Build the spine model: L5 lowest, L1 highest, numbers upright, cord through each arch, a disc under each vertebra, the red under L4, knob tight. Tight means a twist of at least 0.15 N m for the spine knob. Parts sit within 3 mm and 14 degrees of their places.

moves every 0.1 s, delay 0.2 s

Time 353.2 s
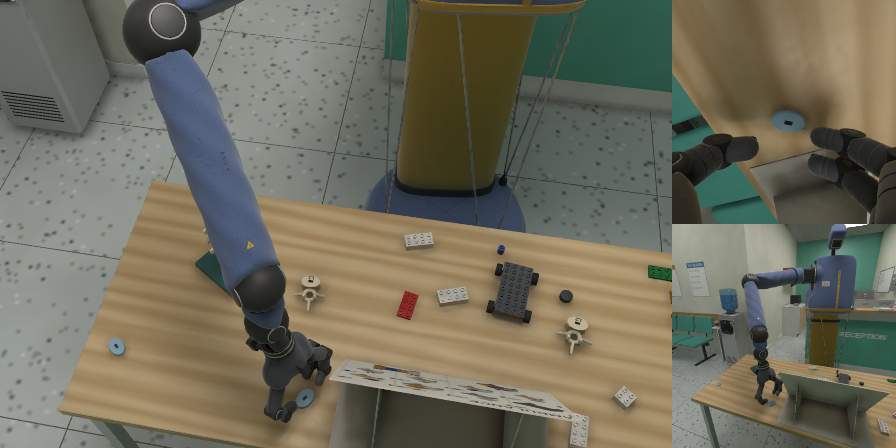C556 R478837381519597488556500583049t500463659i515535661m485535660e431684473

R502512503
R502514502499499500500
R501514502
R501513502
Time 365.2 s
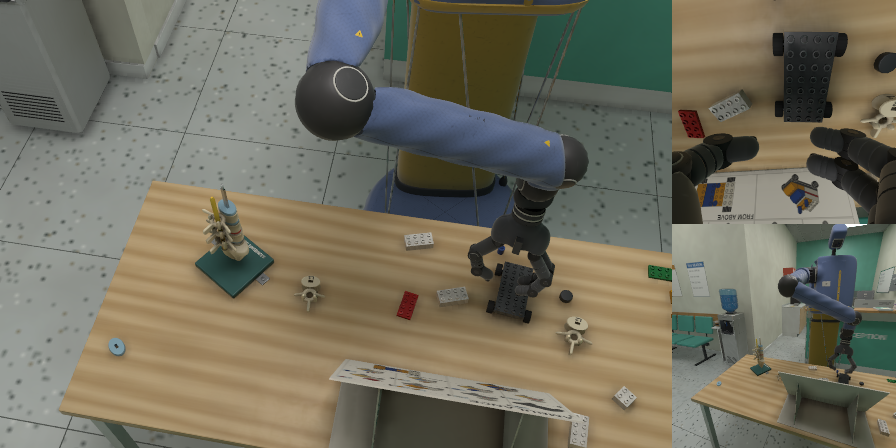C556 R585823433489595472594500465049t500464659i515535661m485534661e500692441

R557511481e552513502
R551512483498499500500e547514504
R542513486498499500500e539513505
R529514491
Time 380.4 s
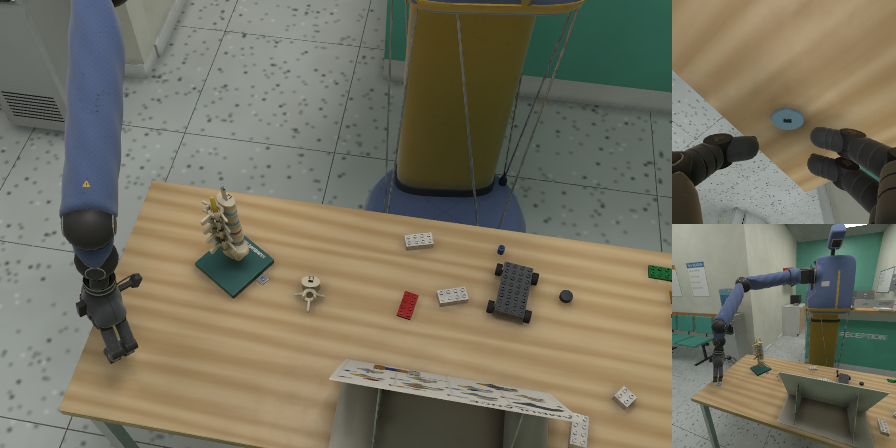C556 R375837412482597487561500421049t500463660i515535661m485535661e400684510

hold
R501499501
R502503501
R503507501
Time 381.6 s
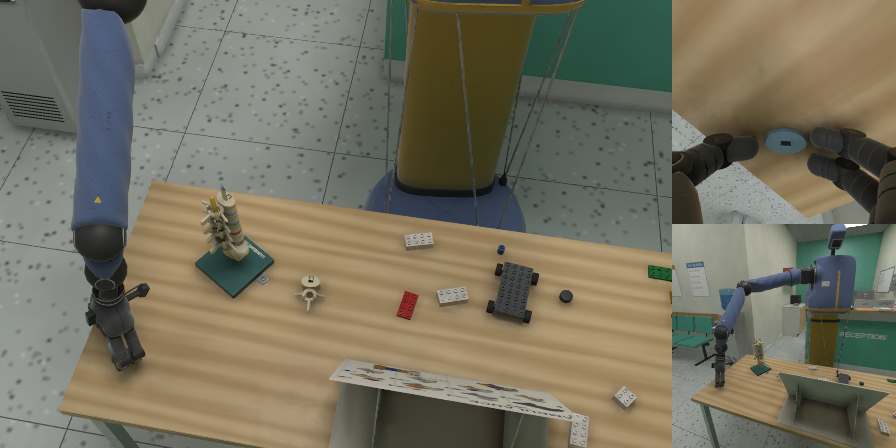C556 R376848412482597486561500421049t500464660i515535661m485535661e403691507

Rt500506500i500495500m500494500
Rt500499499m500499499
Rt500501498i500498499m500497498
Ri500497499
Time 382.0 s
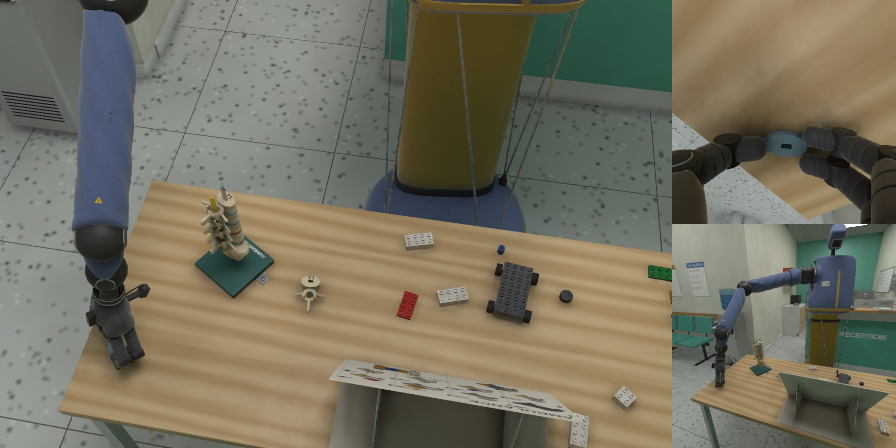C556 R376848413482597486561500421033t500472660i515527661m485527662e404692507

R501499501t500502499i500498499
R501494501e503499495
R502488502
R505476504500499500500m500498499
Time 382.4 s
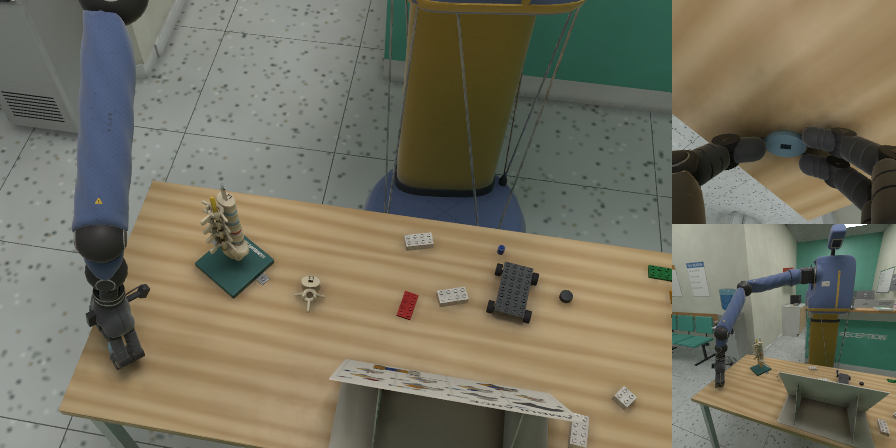C556 R376848412482597486561500421033t500471658i515527660m485527661e404692507

R509465508t500501500i500499500
R516456516500499500500
R524452523t500502499e483473527
R530451528500498499500t500503499i500498499m500497499
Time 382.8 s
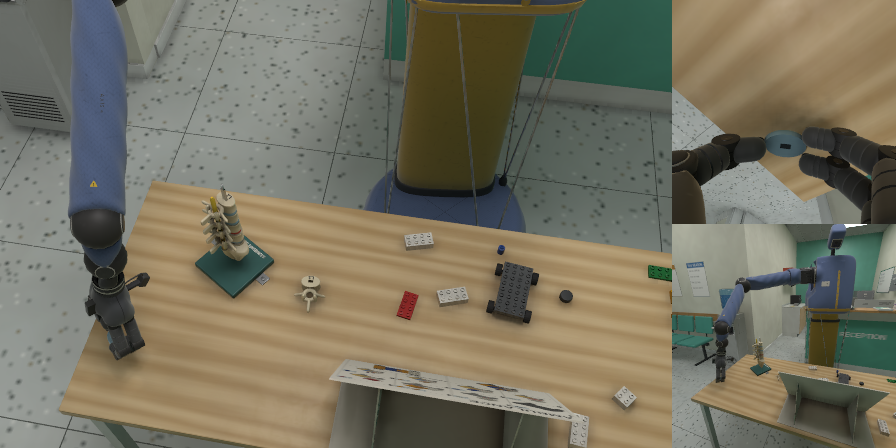C556 R379837415482597486562500422033t500471659i515527660m485526660e400685512

R534452530501498499500t500504499
R534453532501498499500i500497499
R535452531501497500500
R535452531501497500500
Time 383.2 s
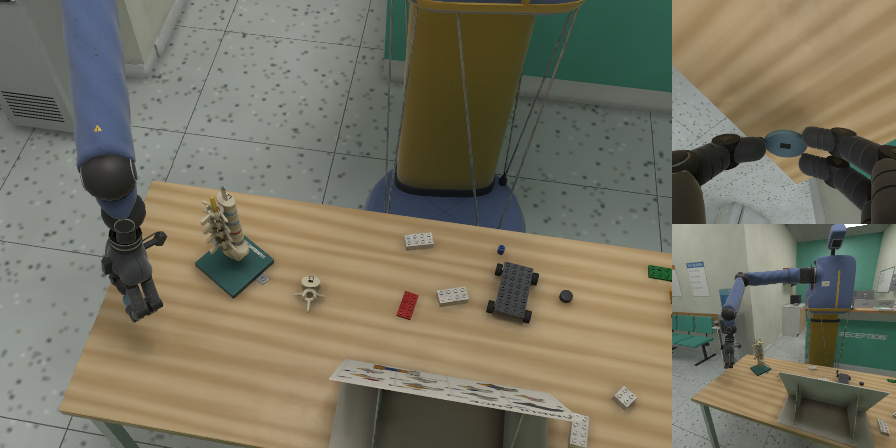C556 R391817427483597484564499424033t500471659i515527660m485526660e391674528

R536452531502498499500e491486528
R536452532502498499500
R536452531501497499500
R536454532501497500500
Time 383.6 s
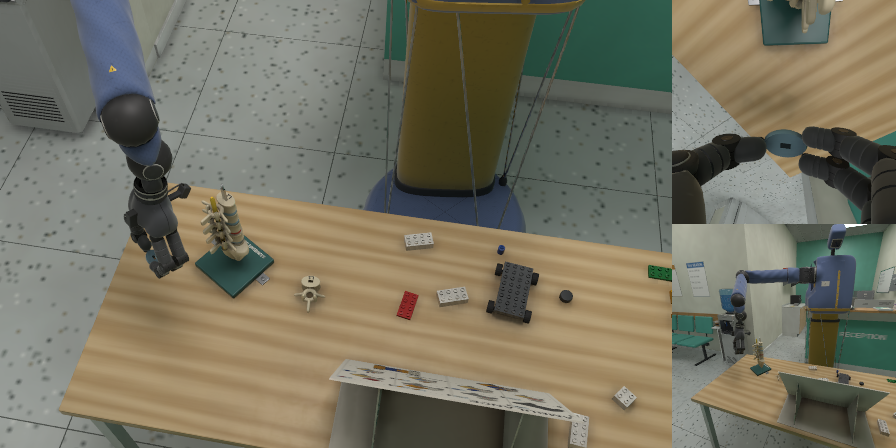C556 R406797440483597484567499426033t500471659i515527660m485526660e386668544

R537456533502497500500
R540461534502497499500
R541468533502497499500
R537480529502497500500
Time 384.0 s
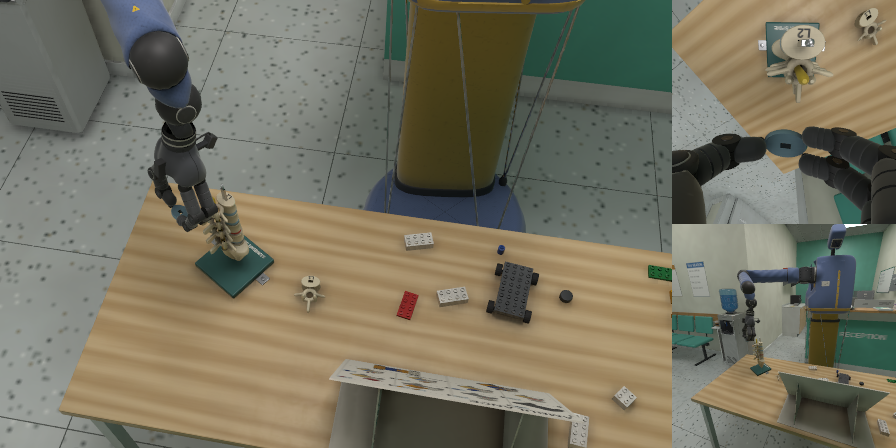C556 R421778454484597483571499429033t500471659i515527660m485526660e384665556

R532489523501498500500
R522498516
R513502510501499499500t500503498i500498499
R507502505m500498499
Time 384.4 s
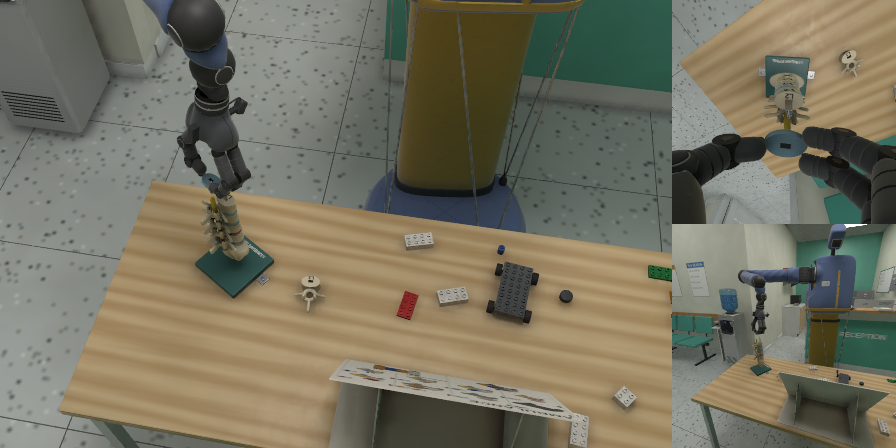C556 R434771464484597482573499432033t500471659i515527660m485526660e383664560

hold
R502499501501500500500t500502499
hold
hold
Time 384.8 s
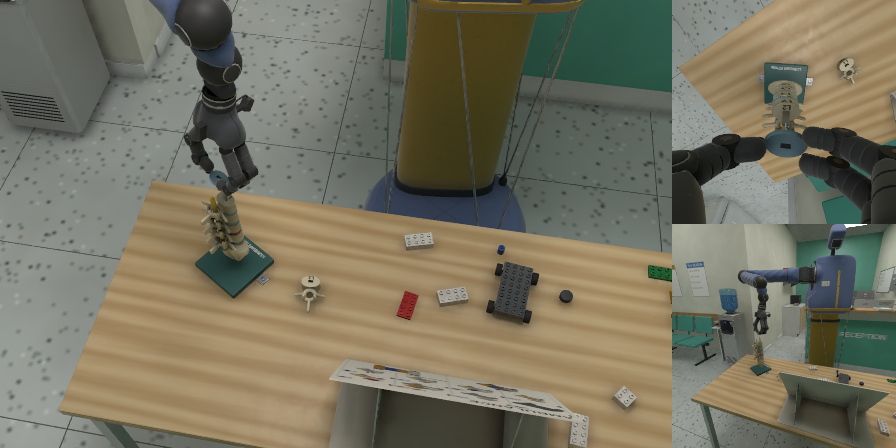C556 R437772466485597483574499432033t500471659i515527660m485526660e383665560

R501500501501499499500
R502502502503498498500
R502503502504498498500
R502503501503498499500
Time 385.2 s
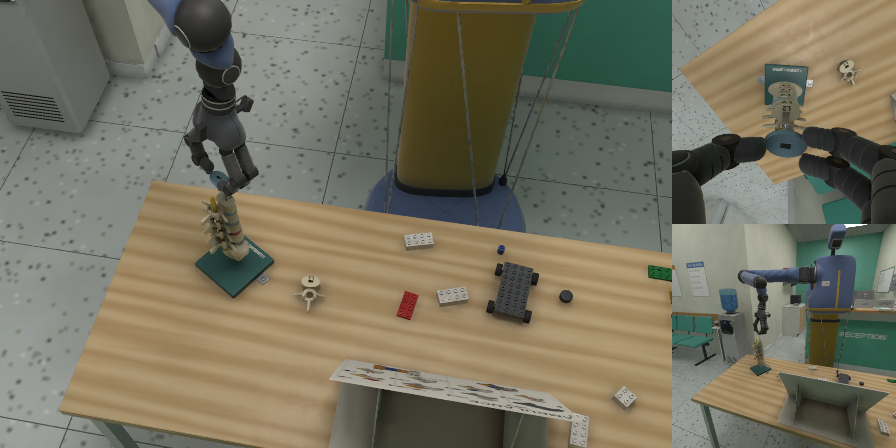C556 R437773466486598485574500433033t500471659i515527660m485526660e383665559

R501504501502499499500
R501504502502499499500
R502503502
R502503501
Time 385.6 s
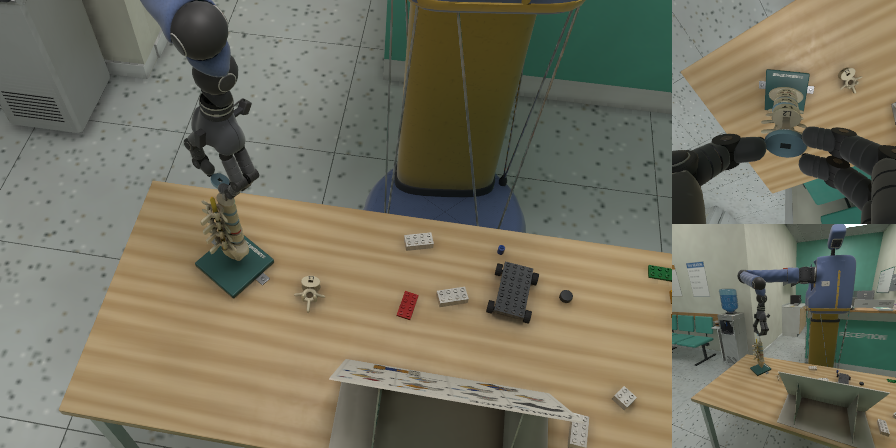C556 R438775467489599489576501435033t500471659i515527660m485526660e383665558

R501503501
R501503501
R501503501
R502504501
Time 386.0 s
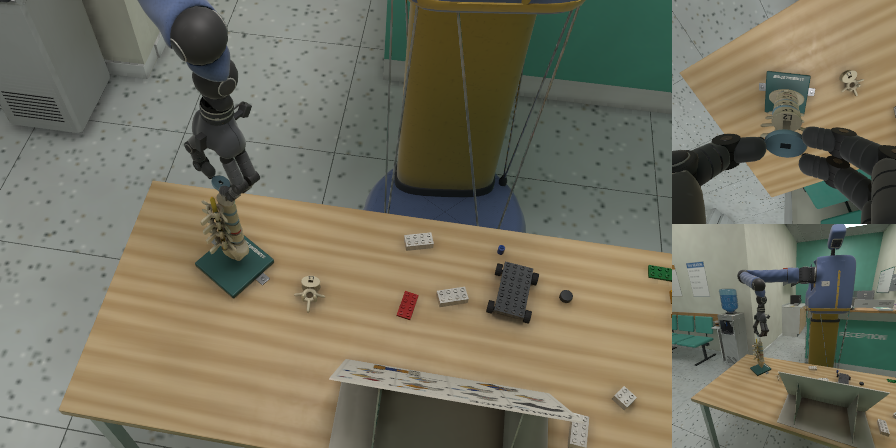C556 R438777467489599489576502435033t500471659i515527660m485526660e384665557

R502504501
R501503501
R501503501
R501503501
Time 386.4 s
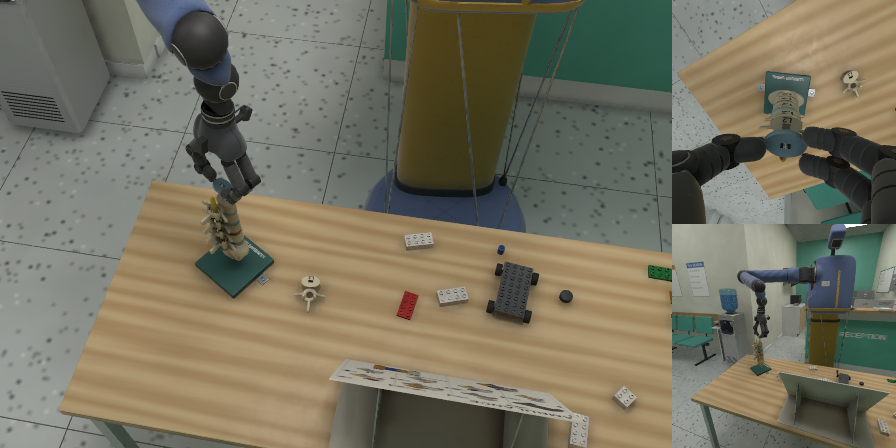C556 R438779467489599489576502435033t500471659i515527660m485526660e384665556

hold
hold
hold
R501502501
R501506501e499498499
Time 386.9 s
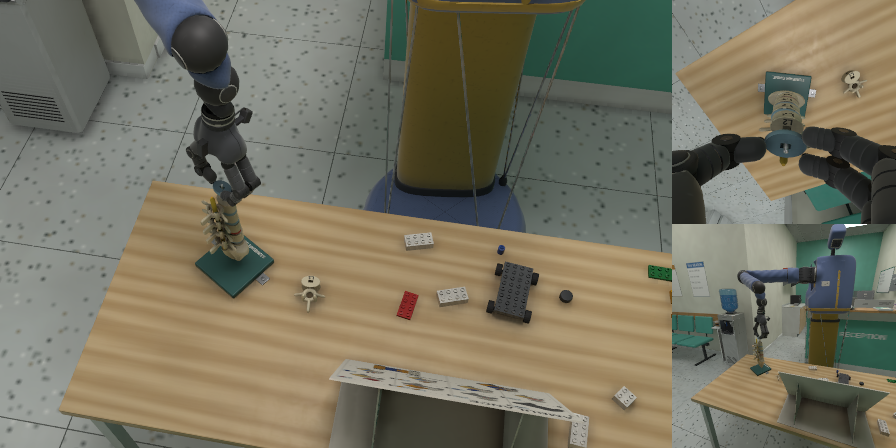C556 R438781467489599489576502435033t500471659i515527660m485526660e384666556

R501510501e500498498
R502512501
R502512501
R501508501
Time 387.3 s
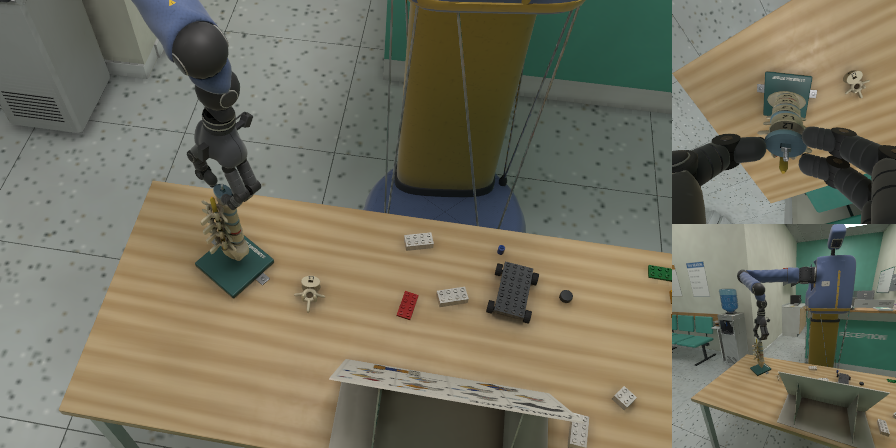C556 R438784467489599489576502435033t500471659i515527660m485526660e384665555

R501503501t500501500i500499500m500499500
R501500501t500499500i500501500m500501500
Rt500498500i500503500m500503500
Rt500496500i500504500m500504500
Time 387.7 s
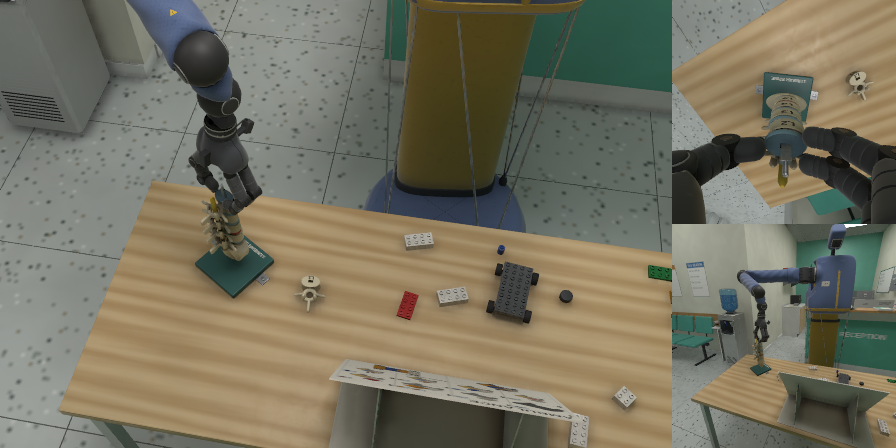C556 R438788467489599489576502435033t500471659i515527660m485526660e384666554

Rt500493501i500507501m500508501
hold
hold
Rt500499500i500502500m500502500
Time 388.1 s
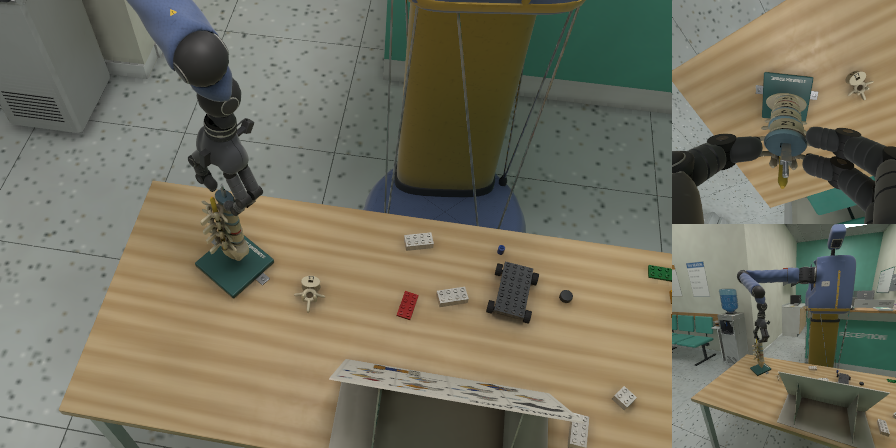C556 R438788467489599489576501435044t500466659i515532660m485532661e384666554

hold
hold
R503494503
R506490505
R511491508
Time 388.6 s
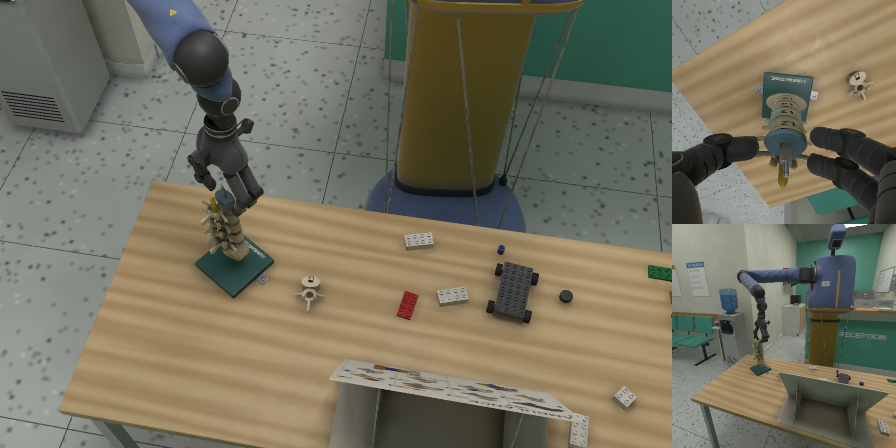C556 R438788467489599489576501435049t500464659i515535661m485535661e384666554

R516497511
R523510513500499500500
R529522513500498500500
R534531508499495500500
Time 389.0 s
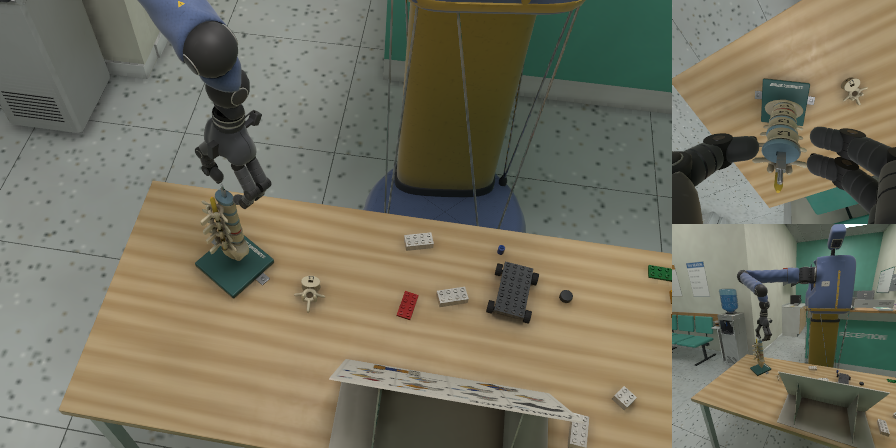C556 R443786470489599489576501435049t500464659i515535661m485535661e384666554

R536534499498493499500e507508470
R538536487496489499500
R539537476495484500500
R538541472494479501500
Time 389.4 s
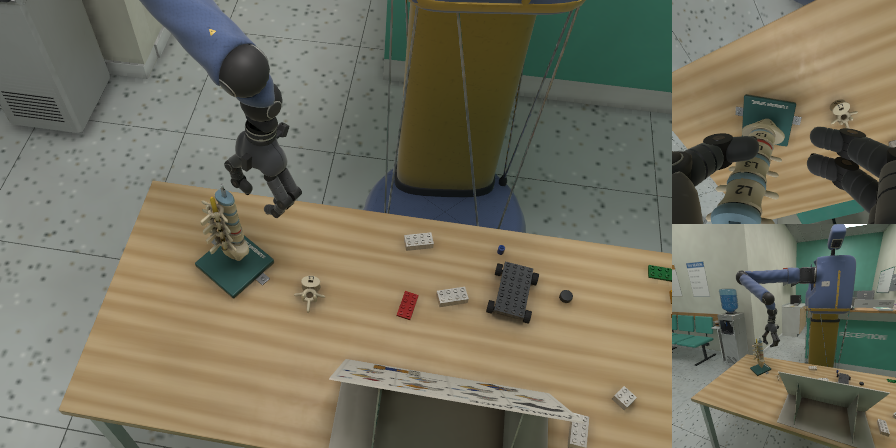C556 R457800471490599486581500442049t500464659i515535661m485535661e386669542

R535543471492477501500e513522469
R530541471491477501500e513522476
R525537471491478502500e511522481
R518533476493482502500e509520486
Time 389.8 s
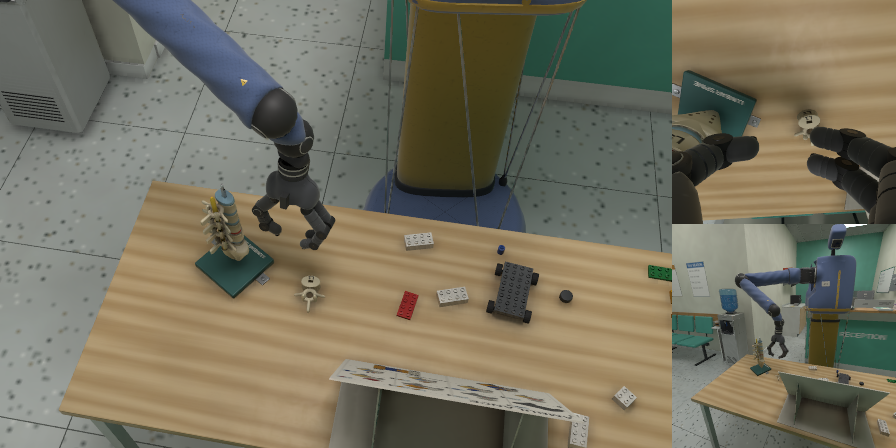C556 R471817460493597478594499465049t500464659i515535661m485535661e393677523

R512528483494487501500e506517493
R506520490496493500500
R502513496
R501506499
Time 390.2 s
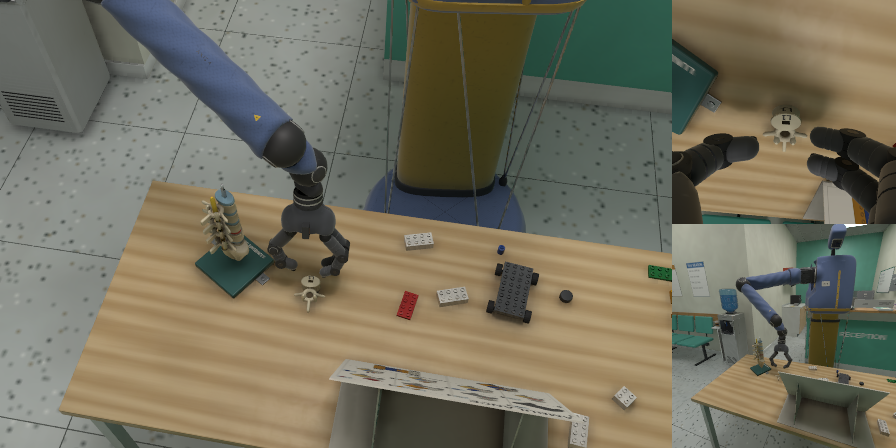C556 R479833449497595467600500492049t500464659i515535661m485535661e399685513

hold
hold
hold
hold
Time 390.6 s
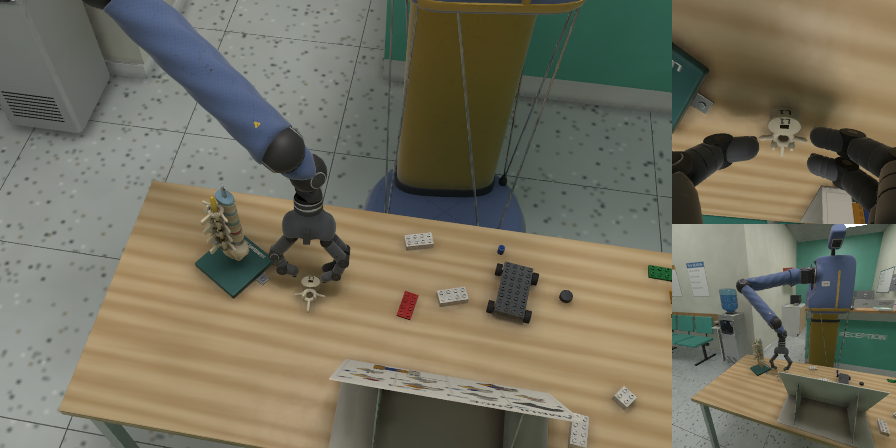C556 R480836448498594467600500493049t500464659i515535661m485535661e400688513

hold
hold
R500498501
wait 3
R500503499
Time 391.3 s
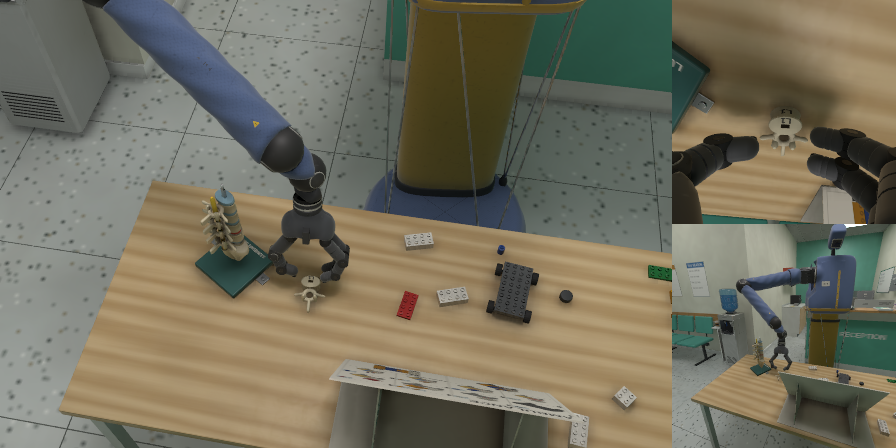C556 R479836448498594466600500493049t500464659i515535661m485535661e399687513

R499509499499500500500
R500513499
R500515500
R500514500
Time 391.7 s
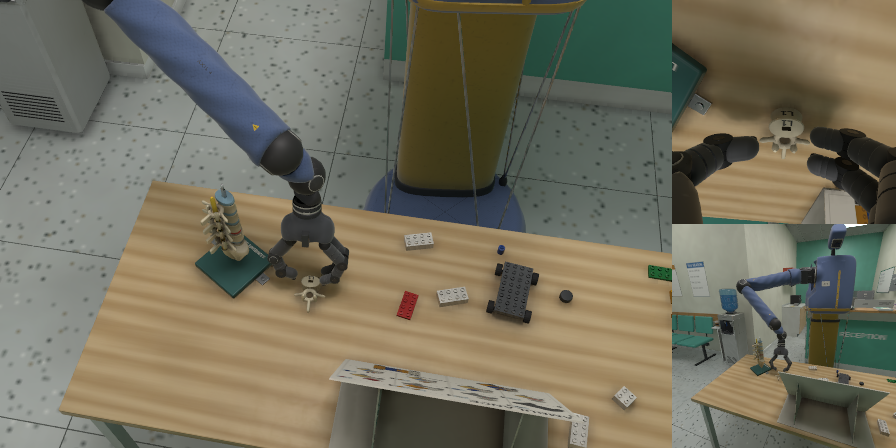C556 R479839447498594466600500493049t500464659i515535661m485535661e400689513

R500513501
R501510501e503504496
R501506501t500504499i500496499m500496499
R501503500t500512499i500488499m500488499
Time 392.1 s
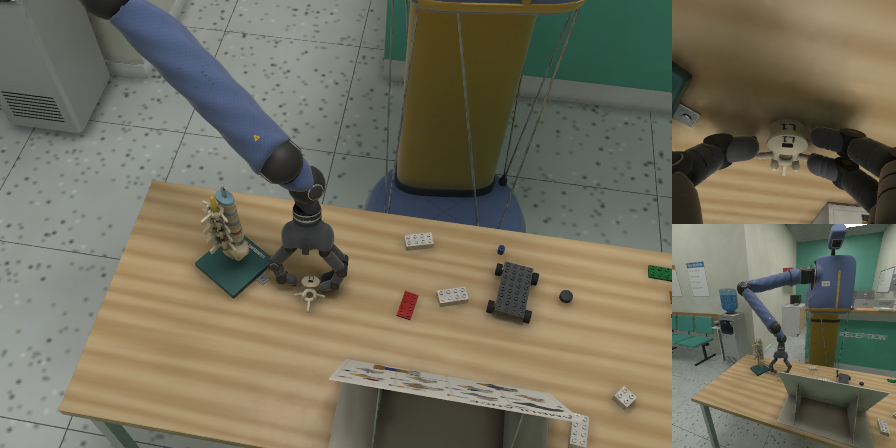C556 R479845447498594466600500493049t500464659i515535661m485535661e401693512

R501501501500500501500
R501499501t500505500i500494500m500493500
Rt500498500i500500499m500499500
Rt500501498i500497498m500498499
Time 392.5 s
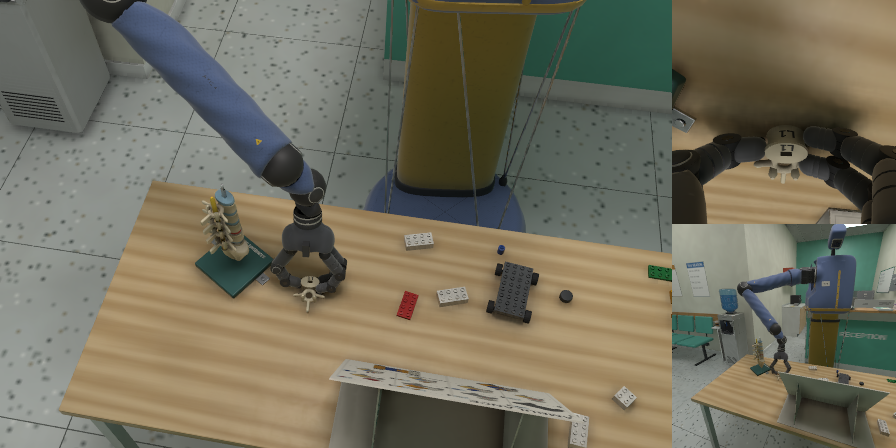C556 R479847447497594466600500493033t500472659i515528661m485526660e402693510

Rt500505497i500495498m500496498
Rt500505498i500496499m500497499
R500494501m500497499
R500487501i500495499
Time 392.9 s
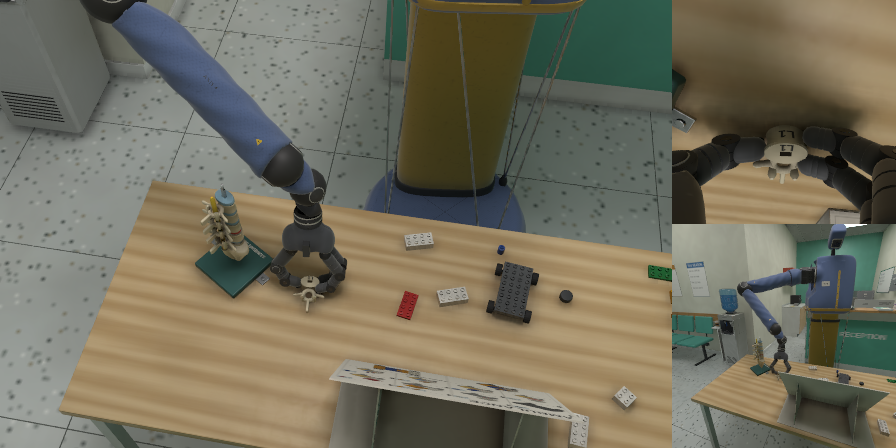C556 R479847447497594466600500493032t500471658i515527660m485525660e402693510

R499476501500501500500t500505498i500494498m500496498
R498466502500503500500
R495455505501507500500e489478513
R491446507501511500500t500506498i500493497m500495498e489473514
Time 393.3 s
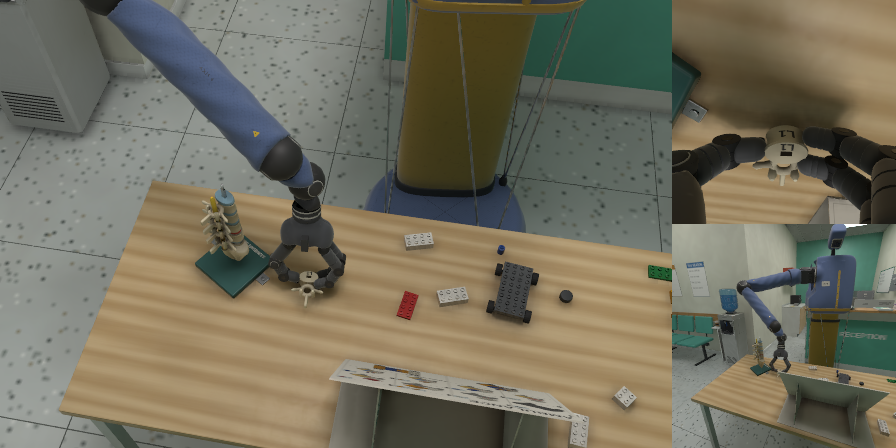C556 R478842447497594466600500492032t500472658i515527661m485525660e401691512

R487441509501515500500e489471516
R485439511502517500500t500507498i500492497m500494498
R483438511502518501500
R481438512502519501500e493474515
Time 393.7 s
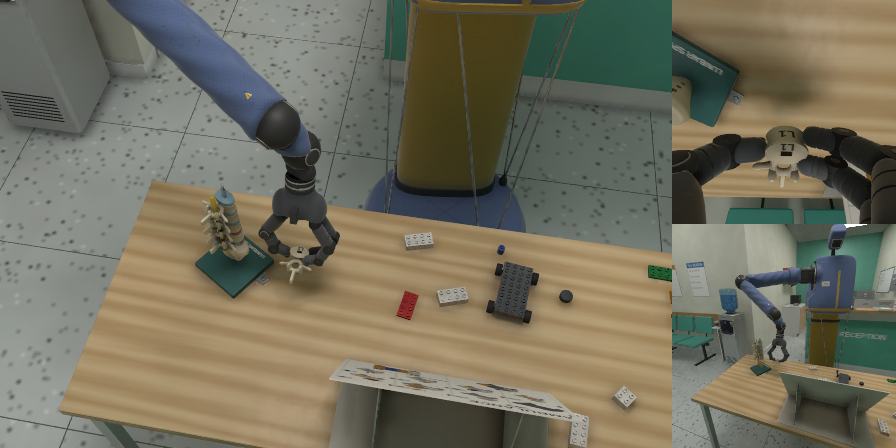C556 R473817451492594467597499474031t500472658i515527660m485524660e395680519

R480439511501519501500e493473515
R478441511501518502500e493477516
R473444510501515502500e492479524
R467449510501513502500
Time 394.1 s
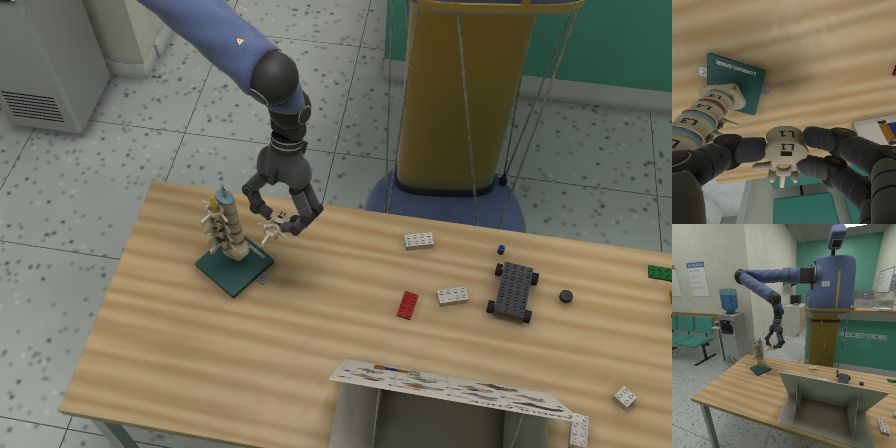C556 R464792455485594470587498450031t500472658i515527661m485524660e391669528

R462461512500510502500
R460472514500507502500
R462485516501505501500
R468494515500504501500
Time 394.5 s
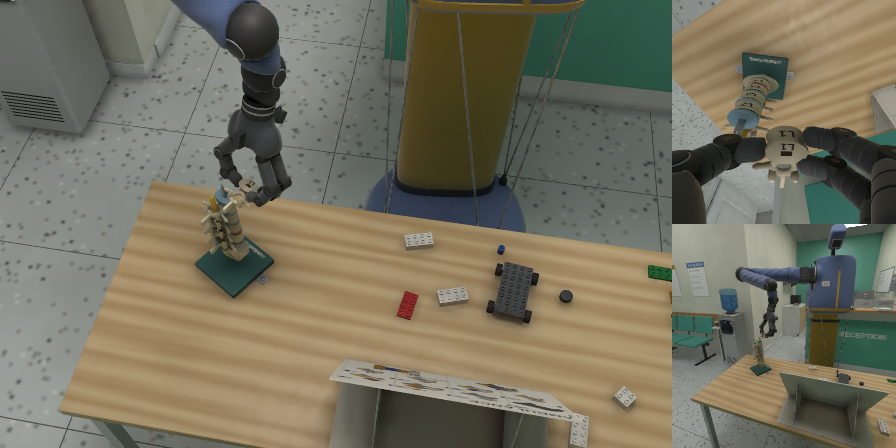C556 R449773460479594473577499437031t500472658i515527661m485524660e386662543

R479501511500503501500t500505498i500493497m500496498
R490503507t500504499i500494498m500497499
R497502503
hold
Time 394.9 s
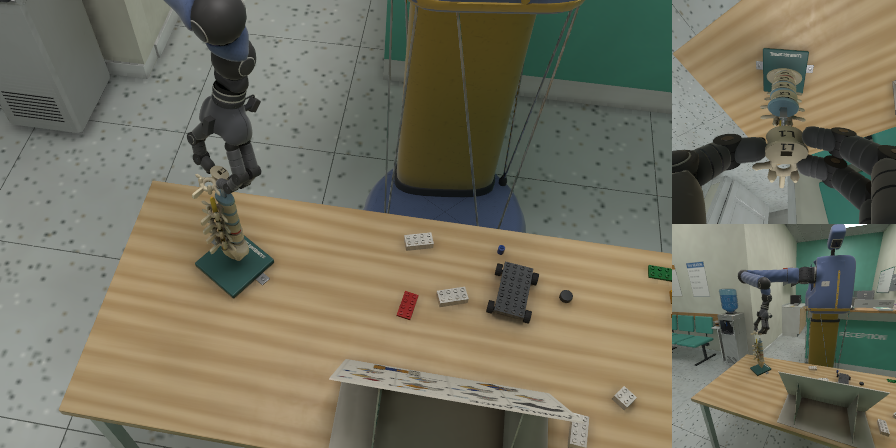C556 R438771465478594474574499433031t500472658i515527661m485524660e383664559

hold
hold
hold
hold
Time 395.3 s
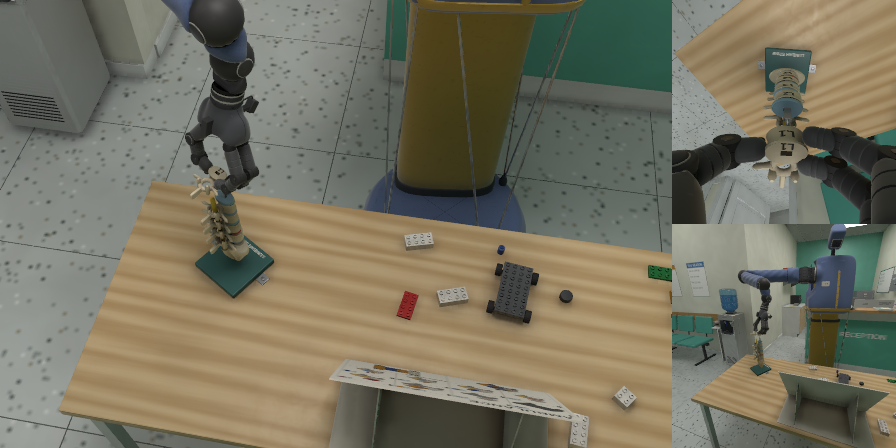C556 R436772466477594475574500433031t500472658i515527661m485524660e383665561

R502498502
hold
R502498501
hold
hold
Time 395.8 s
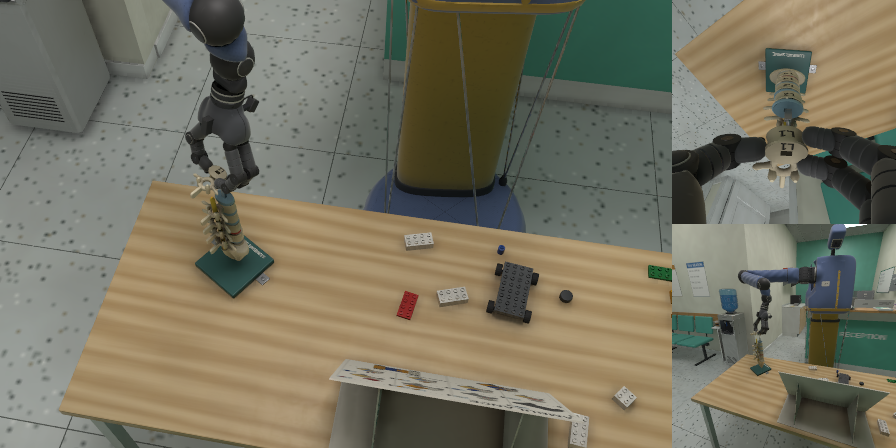C556 R437772466477594474574500433031t500472658i515527661m485524660e383665561

R501499501
R502501501501501497500
R503502501502501494500
R502503501503501494500
R502503501502501495500
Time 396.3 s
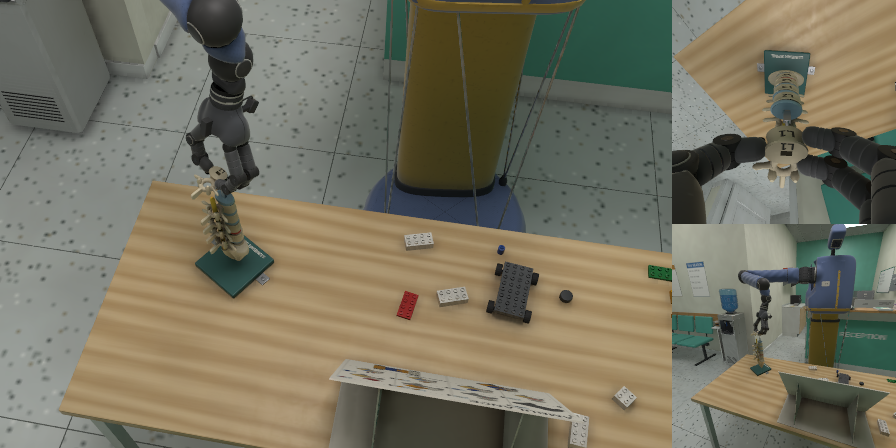C556 R437773466480595476573498432031t500472658i515527661m485524660e383665561

R502503500
R502503501500500499500
R501504501
R501504501
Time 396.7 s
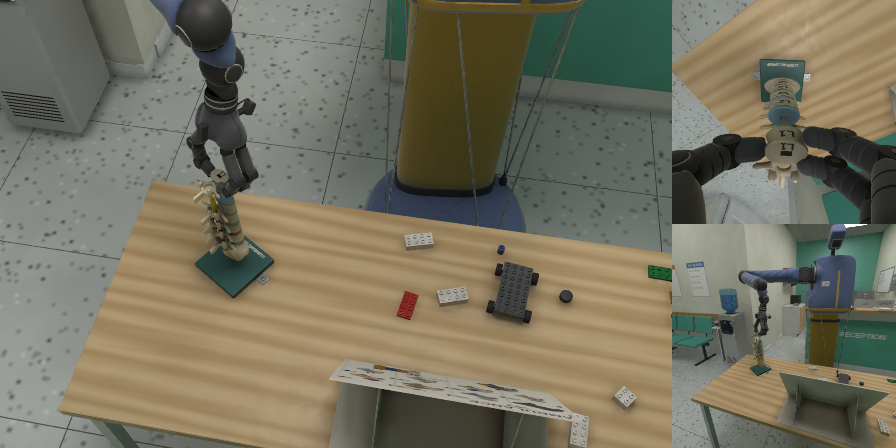C556 R437775466485596478572496431031t500472658i515527661m485524660e383665563

R501504501
R502503501
R502503501
R501504502
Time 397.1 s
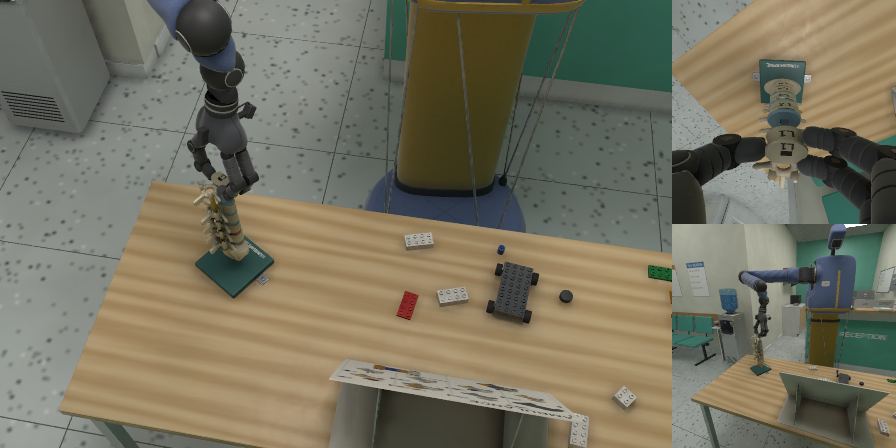C556 R437777466485596478573496431031t500472658i515527661m485524660e383666563

R501504502
R501504501i500493497
R501503501
R501503501
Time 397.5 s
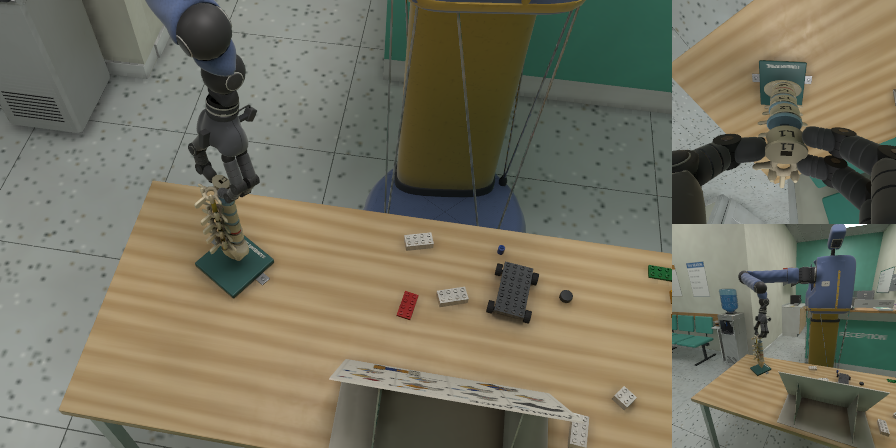C556 R437779466485596478573496431031t500472658i515527661m485524660e383666562

R502503501
R502504501
R501504501
R501504501
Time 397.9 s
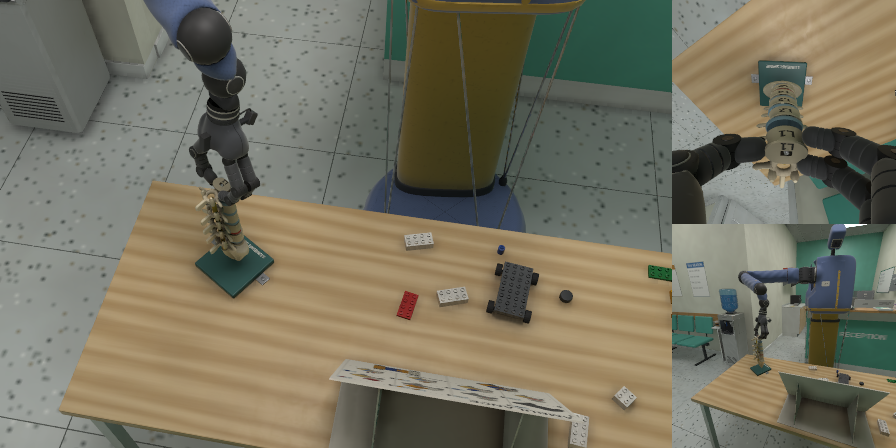C556 R437782466485596478573496431031t500472658i515527661m485524660e383666562

R502503501
R502503501
R501501501
hold
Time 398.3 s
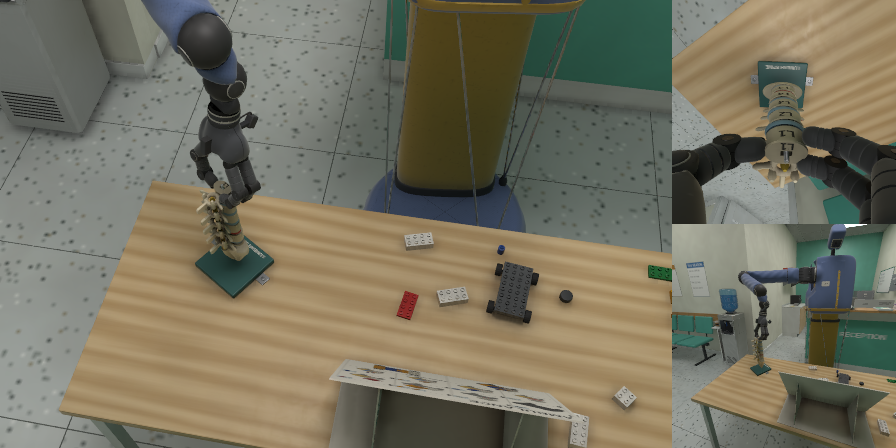C556 R437784466485596478572496431031t500472658i515527661m485524660e383667561

R501498501
hold
Rt500503499i500495497m500497499
Rt500501500i500498499m500499500
Rt500499500i500501500m500501500
